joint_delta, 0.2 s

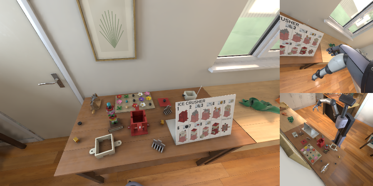R joints 154 -9 -60 103 -112 58 110, 443 -390 397, 5 9 -100, 98 -20 3, 81, tips 13 -10 103, 18 89 104, 3 90 105, -11 90 102. Torso joints 816. Base. Head 22 42. Camera 128 29 695, 69 27 -67, 37 -93 0

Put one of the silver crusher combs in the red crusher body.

R493560600568554326505500t500500500
